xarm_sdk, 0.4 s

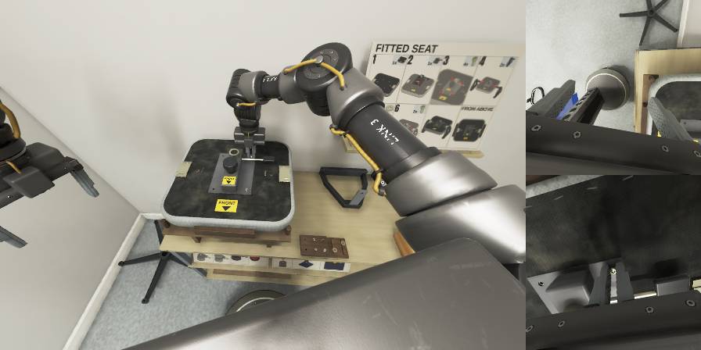R 646 -110 255, 0 0 -100, -32 -95 0, 10. L 378 314 452, -11 12 -99, 81 -56 -16, 110. Base. Head -15 50. Camera 125 -20 753, 62 -17 -77, -26 -97 0
right.set_servo_cartesian([646.3, -110.4, 254.7, 180.0, -0.1, -18.5])
right.set_gripper_position(74)
left.set_servo_cartesian([378.4, 314.0, 452.5, -170.5, -2.2, 55.0])
left.set_gripper_position(850)
base.move(0.0, 0.0, 0.0)
head.move(-15.0, 50.0)

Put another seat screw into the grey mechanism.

right.set_servo_cartesian([646.4, -110.3, 252.5, 180.0, -0.2, -18.5])
right.set_gripper_position(190)
left.set_servo_cartesian([378.4, 313.7, 452.6, -170.5, -2.2, 55.0])
